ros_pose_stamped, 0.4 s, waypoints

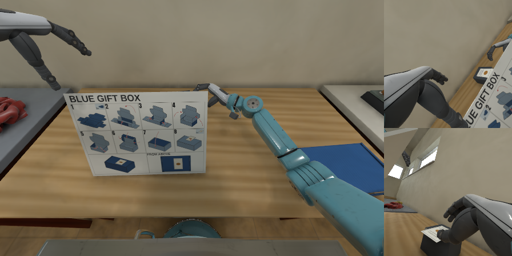R 610 -18 934, 12 82 -56, 67 35 65, 32, tips 15 23 124, 21 70 125, 4 70 125. L 483 298 1142, 25 -8 -97, -92 29 -26, 96, tips 15 12 123, 21 -106 124, 4 -107 125. Base. Head 0 52. Camera 166 0 1301, 62 0 -78, 0 -100 0
right_pose: {position: {x: 0.6103, y: -0.0176, z: 0.9335}, orientation: {x: -0.348, y: -0.812, z: -0.454, w: 0.118}}
right_gripper: {position: 0.0320}
right_thumb: {thumb_x: 0.0150, thumb_y: 0.0234, thumb_z: 0.1243}
right_index: {index_x: 0.0213, index_y: 0.0704, index_z: 0.1254}
right_middle: {middle_x: 0.0042, middle_y: 0.0704, middle_z: 0.1251}
left_pose: {position: {x: 0.4827, y: 0.2981, z: 1.1417}, orientation: {x: -0.587, y: 0.799, z: -0.105, w: 0.078}}
left_gripper: {position: 0.0960}
left_thumb: {thumb_x: 0.0151, thumb_y: 0.0124, thumb_z: 0.1229}
left_index: {index_x: 0.0209, index_y: -0.1056, index_z: 0.1242}
left_middle: {middle_x: 0.0037, middle_y: -0.1066, middle_z: 0.1251}
base: {forward: 0.0000, left: 0.0000, turn_left: 0.000}
head: {pan: 0.001, tilt: 0.901}

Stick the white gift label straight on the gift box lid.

right_pose: {position: {x: 0.6160, y: 0.0066, z: 0.9159}, orientation: {x: -0.339, y: -0.805, z: -0.478, w: 0.089}}
right_gripper: {position: 0.0318}
right_thumb: {thumb_x: 0.0152, thumb_y: 0.0233, thumb_z: 0.1243}
right_index: {index_x: 0.0213, index_y: 0.0698, index_z: 0.1254}
right_middle: {middle_x: 0.0042, middle_y: 0.0705, middle_z: 0.1251}
left_pose: {position: {x: 0.4826, y: 0.2980, z: 1.1417}, orientation: {x: -0.587, y: 0.799, z: -0.106, w: 0.078}}
left_thumb: {thumb_x: 0.0153, thumb_y: 0.0118, thumb_z: 0.1230}
left_index: {index_x: 0.0209, index_y: -0.1058, index_z: 0.1243}
left_middle: {middle_x: 0.0037, middle_y: -0.1068, middle_z: 0.1258}
base: {forward: 0.0000, left: -0.0002, turn_left: 0.000}
